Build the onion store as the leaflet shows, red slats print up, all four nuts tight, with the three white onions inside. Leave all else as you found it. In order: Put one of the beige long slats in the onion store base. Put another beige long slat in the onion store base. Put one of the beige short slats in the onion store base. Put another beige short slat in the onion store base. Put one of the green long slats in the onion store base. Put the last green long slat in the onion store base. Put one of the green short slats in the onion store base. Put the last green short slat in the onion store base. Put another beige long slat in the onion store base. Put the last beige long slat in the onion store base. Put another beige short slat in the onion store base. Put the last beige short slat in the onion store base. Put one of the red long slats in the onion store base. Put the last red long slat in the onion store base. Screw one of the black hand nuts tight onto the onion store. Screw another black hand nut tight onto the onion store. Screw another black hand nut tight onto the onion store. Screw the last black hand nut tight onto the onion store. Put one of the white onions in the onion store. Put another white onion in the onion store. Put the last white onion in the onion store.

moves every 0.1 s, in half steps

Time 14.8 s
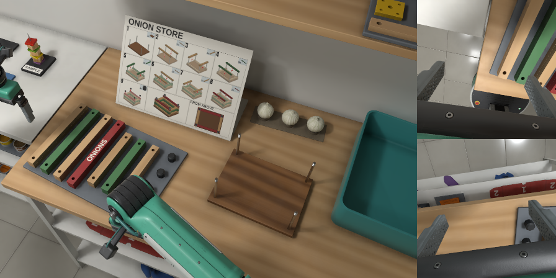C554 R468725339500600501406500533110e533683275 L364724430500600500595500468110e283680386

R499498497 L499498497
R499492497 L499492497
R498478499e498482504 L499478497e504482502
R498462499e498466504 L498462499e504468502
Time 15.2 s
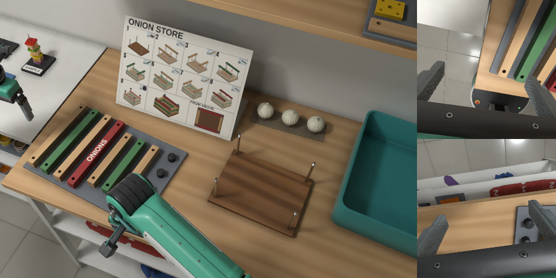C554 R468722339500600501406500533110e533682275 L365721430500600500595500468110e283679386

R499454497e498460504 L498454499e505460502
R499460497e501464503 L499460497e504464502
R499472497e501468503 L499470497e504468502
hold
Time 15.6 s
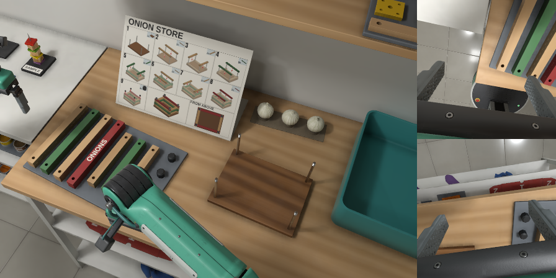C554 R468715338500600501406500533110e533674275 L364714430500600500595500468110e283671386

hold
hold
hold
R498496499
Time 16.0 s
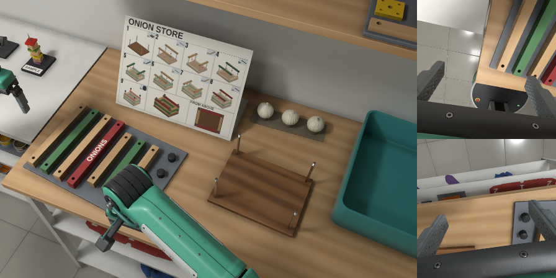C554 R468716339500600501406500533110e533673274 L364714430500600500595500468110e283671386

B500499502
B500494509
B500485520
B500476532
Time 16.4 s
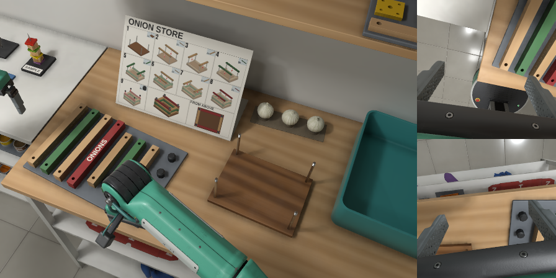C554 R467715341500600501404500529110e535673278 L361714429500600500596500472110e282670383

B500468544
B501461554
B501454563
B502449570
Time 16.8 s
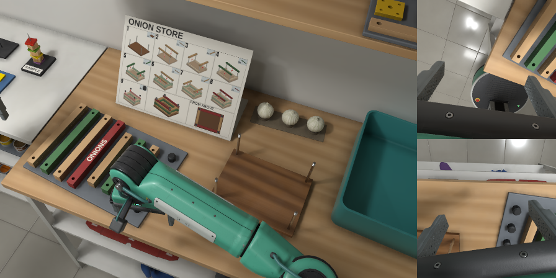C554 R469715351500600501401500513110e545673298 L350714420500600500599500488110e279670364

B502445576
B503443580
B502442581
B503442581
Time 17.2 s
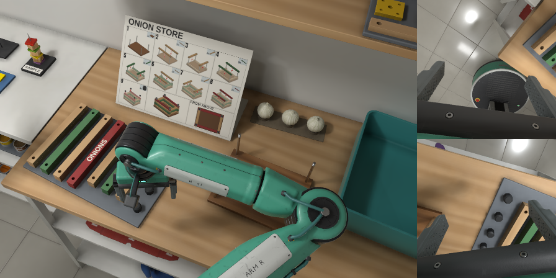C554 R469715363500600501400500493110e554673331 L338714407500600500600500508110e280671334

B502444578
B502447574
B502452568
B502457560
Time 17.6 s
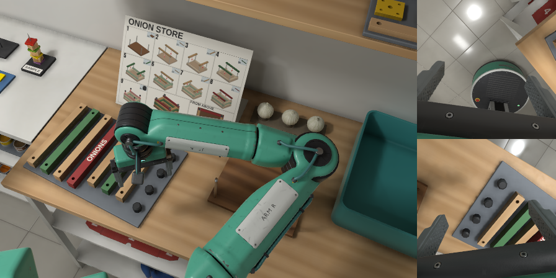C554 R465715378499600500405499469110e556673363 L327714389500600500595500531110e287671307

B501464551
B500471540
B500479528
B499488516
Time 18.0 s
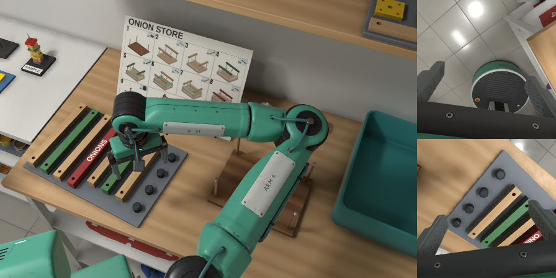C554 R462715384499600500409499460110e554673381 L324714380500600500591500541110e294671293

hold
hold
hold
hold
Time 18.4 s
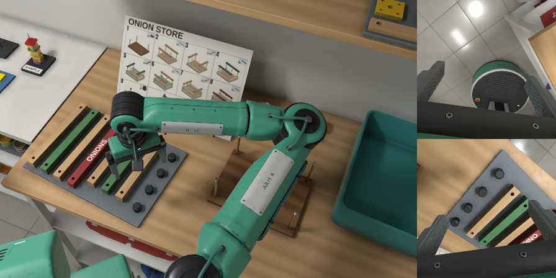C554 R461715384499600501409500459110e553673382 L324714379500600500591500542110e294671292

hold
R495494502500504500460
R482490505500508500460
R461500513500514500460
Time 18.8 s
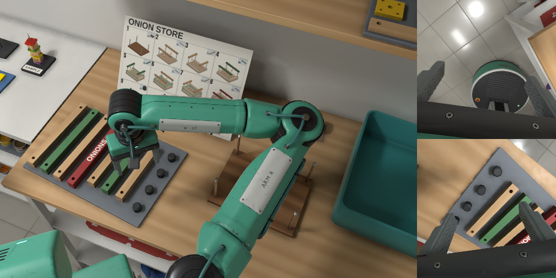C554 R459714385499600500407499463074e552673383 L324714379500600500591500542110e294670292

R442516522500522500460
R425530530500530500468
R414536533500536500500
R409542535502536501500
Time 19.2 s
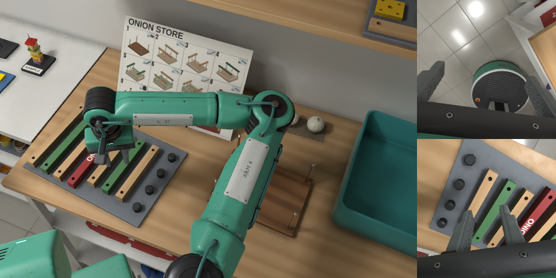C554 R443721391500600500401500484036e538673391 L324714380500600500591500542110e294670292

R412544534502536501500e407506535
R412544534502536501500
R414544535502536501500
R412546534500536500500
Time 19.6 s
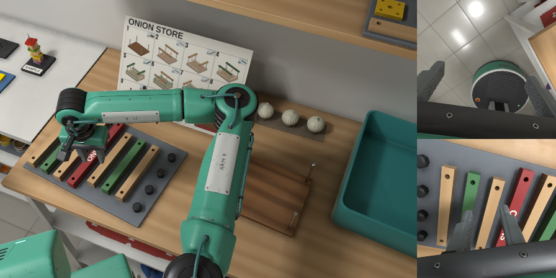C554 R427729398500600500400500507036e519675397 L324714379500600500591500542110e294670292

R414548535500536500500
R414548535502534501500
R416548534502534501500
R425546530502530501500
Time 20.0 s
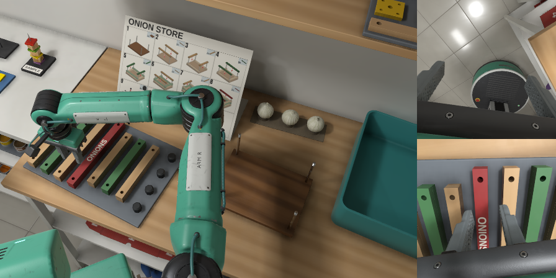C554 R407741407501600499406501534036e500680400 L324714379500600500591500542110e294670292

R437546526502526501500
R457538518501518503500
R476530509501510503500
R494516504
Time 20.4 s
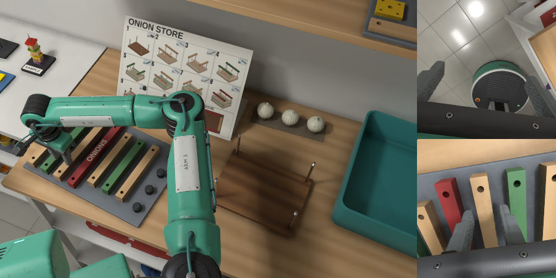C554 R398749410500600500410501545036e490685400 L324714379500600500591500542110e294670292

R500504500502502501500
R503498499
hold
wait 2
R503498497
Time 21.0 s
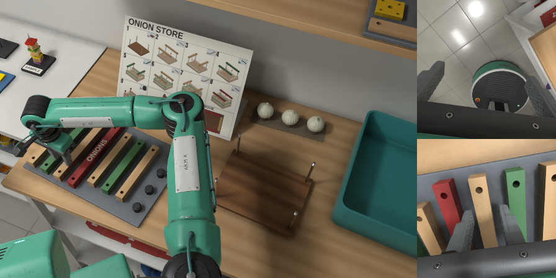C554 R398749410500600500411500545036e490685400 L324714379500600500591500542110e294670292

R503496497
hold
hold
hold
R510506507
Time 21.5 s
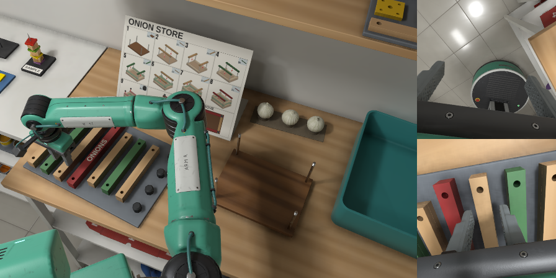C554 R398749410500600500411500545036e490685400 L324714379500600500591500542110e294670292

R517512516
R520518523500502500500
R520520520
R514524513
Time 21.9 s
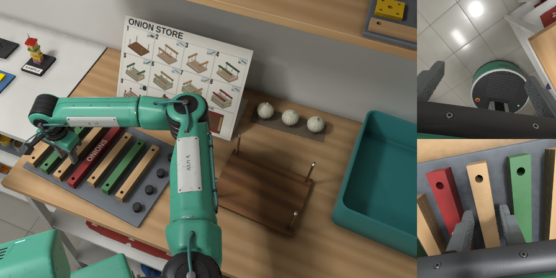C554 R402753414500600500411500546036e492687400 L324714379500600500591500542110e294670292

R506522505
R503514499
hold
R501498498
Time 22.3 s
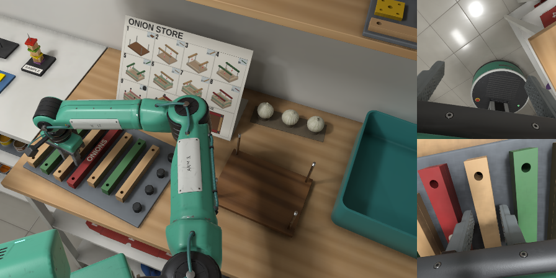C554 R402756415500600500411500546036e493689400 L324714379500600500591500542110e294670292

hold
hold
hold
R503498499499500502464
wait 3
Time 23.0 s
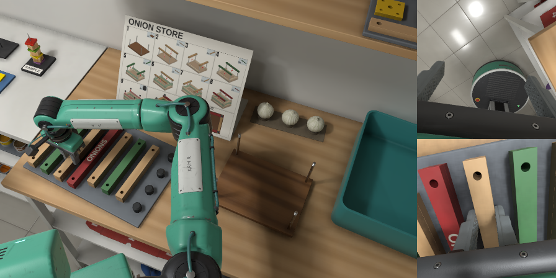C554 R402756415500600500411500546023e493689400 L324714379500600500591500542110e294670292

R501490498
R501474498
R511454496500504500500e508472502
R530438492501512498500
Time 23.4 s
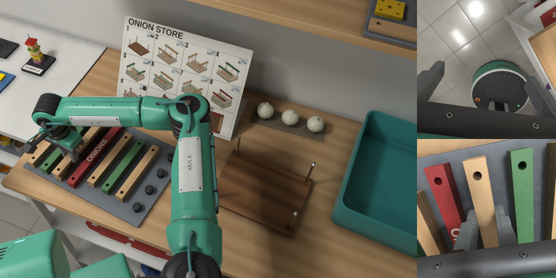C554 R402753415500600500411500546023e494686400 L324714379500600500591500542110e294671292

R556434488503520499500
R583442483502528501500
R600454479500534500500
R607458478499538497500
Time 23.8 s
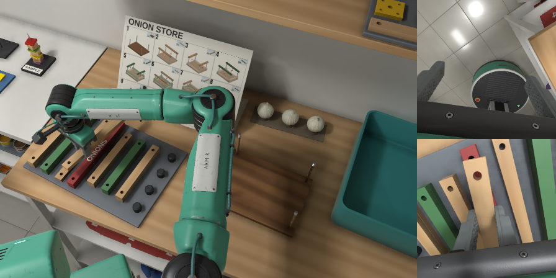C554 R418740412499600501422499562023e510680399 L324714379500600500591500542110e294671292

R609462477501540498500
R607466476501540498500
R609470477501538498500
R609470477500538500500
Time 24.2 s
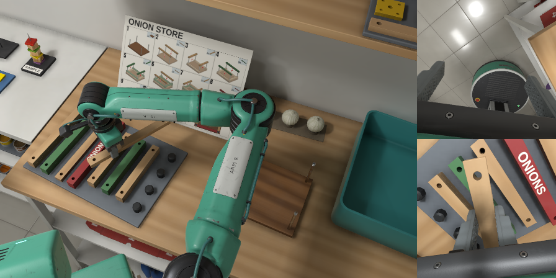C554 R437733408500600502440499580023e531677394 L324714379500600500591500542110e294671292

R609472477500540500500e598492454
R610476476501540498500e598494448
R612478476501540498500e595500442
R612482476501540498500e593504435
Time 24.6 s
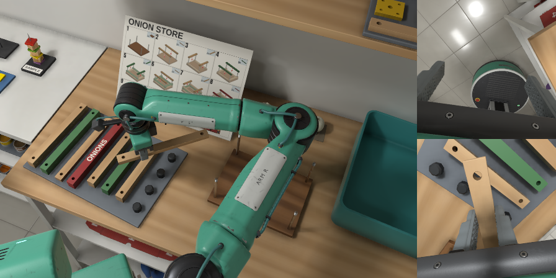C554 R463728403500600502468498595023e553676383 L324714379500600500591500542110e294670292

R612484476501540498500
R610486476500540500500
R609488477502542501500
R610492476503542499500
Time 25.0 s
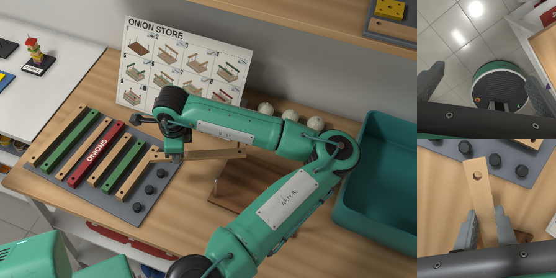C554 R486725398500600503497497600023e573679366 L324714380500600500591500542110e294671292

R610494476501540498500
R610496476500540500500
R605500477500538500500
R595504480503534499500
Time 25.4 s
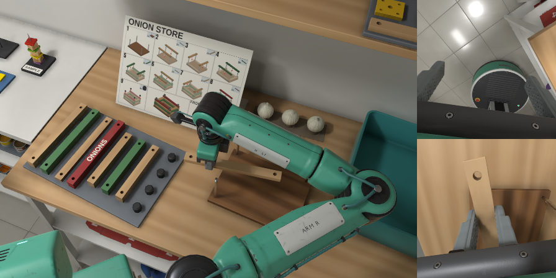C554 R509725394501600503526497596023e587685345 L324714379500600500591500542110e294671292

R574508483501528498500
R550510487501520498500
R527508493501510498500
R511504496
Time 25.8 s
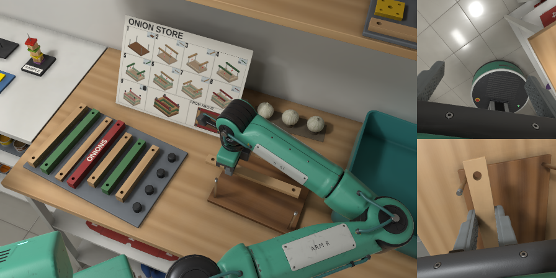C554 R521727391502600504540496591023e592687333 L324714379500600500591500542110e294671292

hold
R499498497500500500500
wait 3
R496496498
R495496498
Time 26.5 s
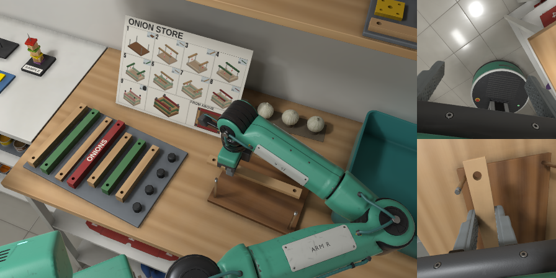C554 R521728391502600504540496591023e592687333 L324714380500600500591500542110e295671292

hold
hold
hold
R503500484
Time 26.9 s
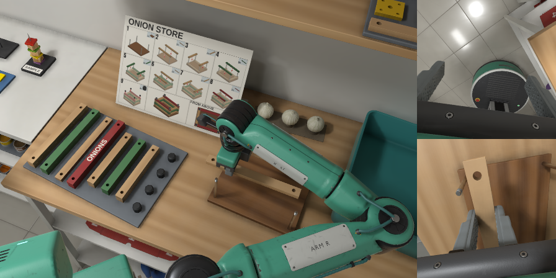C554 R521727391502600504540496591023e592687333 L324714380500600500591500542110e294671292

R504502471500502500500
R507504457
R509504451500502500500
R508504459e507514470
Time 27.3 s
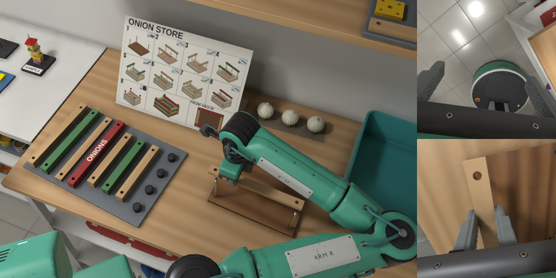C554 R523729383502600504542496591023e594688326 L324714379500600500591500542110e294671292

R504502473
R501504487
R501508494
R499512497
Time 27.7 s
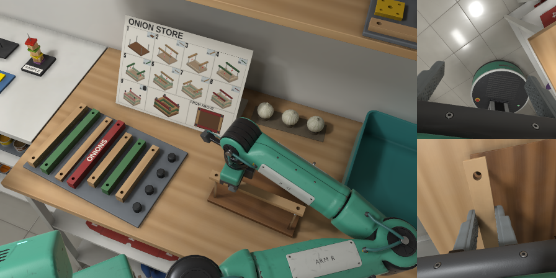C554 R523730381502600504542496591023e595690323 L324714380500600500591500542110e294671292

R499514497
R497514497500500496500
R497512497499500493500
R497516497498500495500
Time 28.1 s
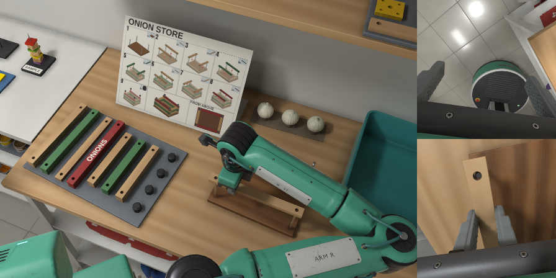C554 R523734381505600504542495591023e594689324 L324714380500600500591500542110e294671292

R498520495497500501500
R500516496497500507500
R502510496494500508500
R501504498497500507500
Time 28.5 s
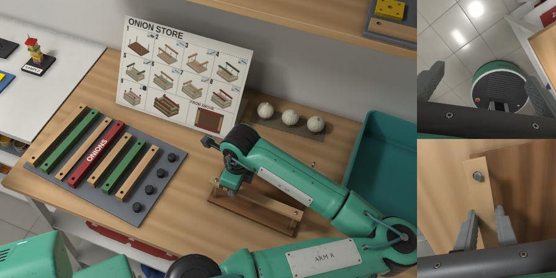C554 R523737381501600500542499591023e595689323 L324714379500600500591500542110e294671292

hold
R499498497500500500500
hold
R499498497
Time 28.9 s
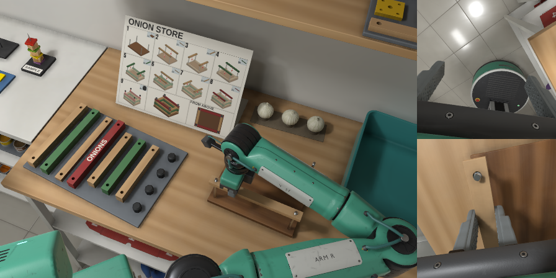C554 R523737380500600500542500591023e595689323 L324714380500600500591500542110e294671292

R499508497
R499520497
R499536497
R499550497
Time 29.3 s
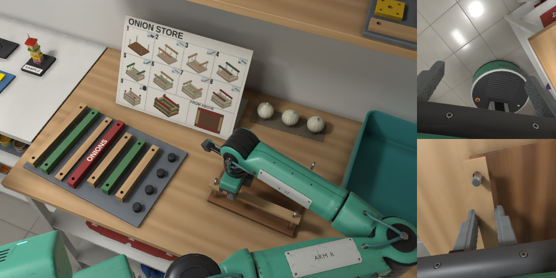C554 R523743381500600500542500591023e595689322 L324714380500600500591500542110e294671292

R499560497
R502562496e497500507
R502552496e499500506
R499540497e498502510
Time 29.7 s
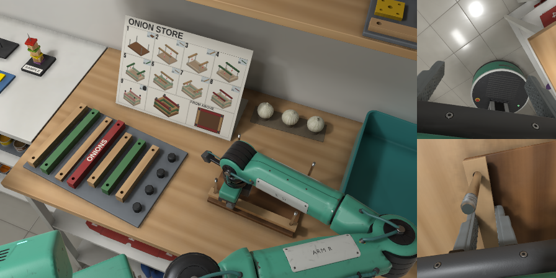C554 R523755381500600500542500591023e595688323 L324714380500600500591500542110e294671292

R499524497
R499512497
R499504497
hold
hold
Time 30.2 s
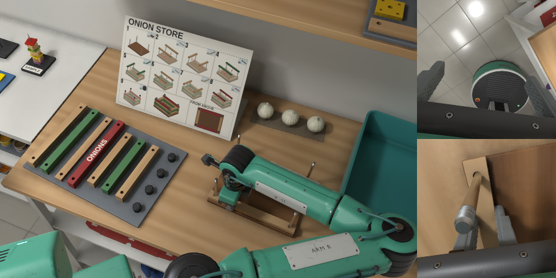C554 R523758381500600501542499591023e595688324 L324714379500600500591500542110e294671292

R501500498500500500513
hold
hold
hold
R499488497
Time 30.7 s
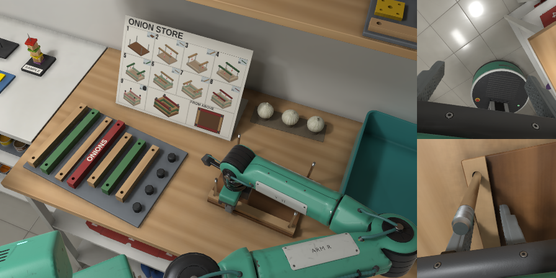C554 R523759381500600501542500591036e595688324 L324714380500600500591500542110e294671292

R499472497
R499450497
R499430497
R501416498
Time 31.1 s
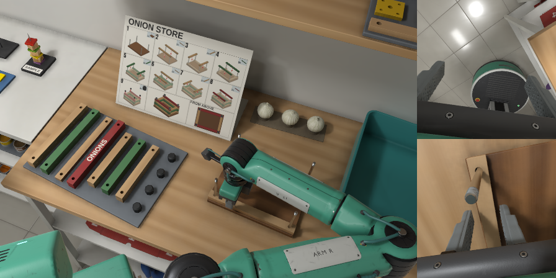C554 R523749380500600501542500591036e595689322 L324714380500600500591500542110e294671292

R500408500
R496410500498502499500
R489416504498504499500e491504533
R476434513500510500500
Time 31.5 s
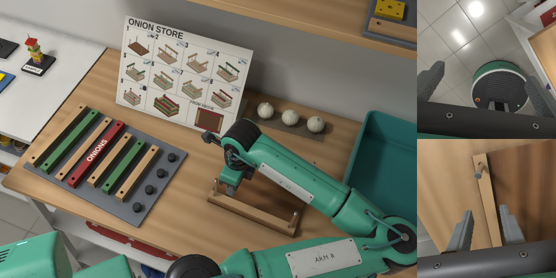C554 R522733381500600500543500590036e594689325 L324714379500600500591500542110e294671292

R458460525500518500500
R438484535498528499500
R419498547501536498500
R409506555501540498500
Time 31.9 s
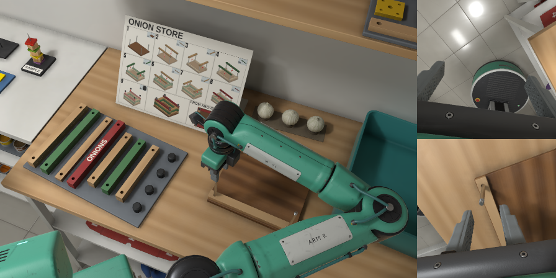C554 R510726388500600500559500581036e589685342 L324714380500600500591500542110e294671292

R404510555500542500500
R405514553502542501500
R407516554502542501500e430476596
R407518554502542501500e420480593
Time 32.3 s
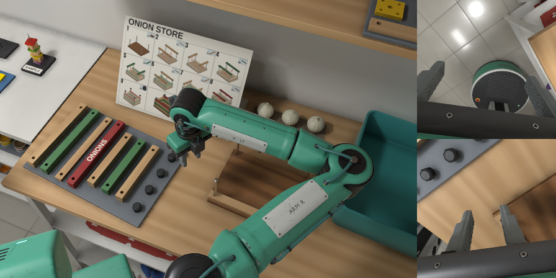C554 R490730400500600500581500559036e575680364 L324714380500600500591500542110e294670292

R406520556502542501500e419486586
R407524554502540501500
R407522554502540501500
R407522554502542501500
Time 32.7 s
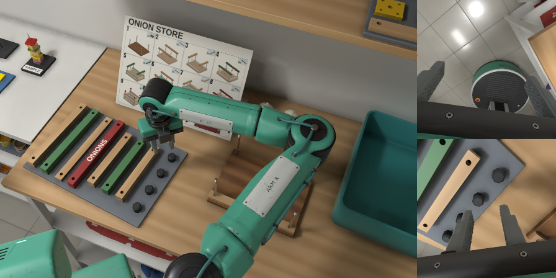C554 R471734412500600500594500533036e557678380 L324714380500600500591500542110e294670292

R407522554502542501500
R409524555502540501500
R409524555502540501500e402502550
R408524557502542501500e396500545
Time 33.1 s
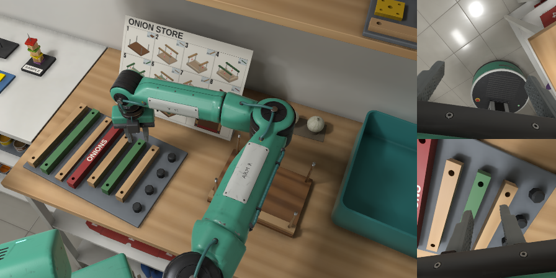C554 R451740424500600500600500504036e538679392 L324714380500600500591500542110e294670292

R408522557502542501500
R409524555500540500500
R409522555502540501500
R414524553503538499500
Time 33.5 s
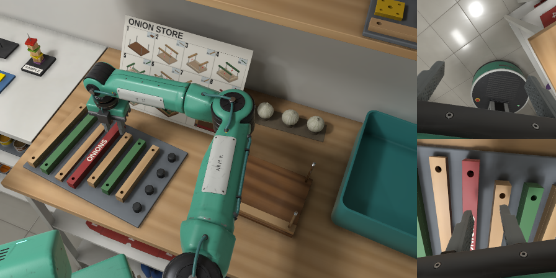C554 R431745436500600499597500474036e516681398 L324714380500600500591500542110e294671292

R423526548503536499500
R441528537502528501500
R464528525502518501500
R485520513502510501500
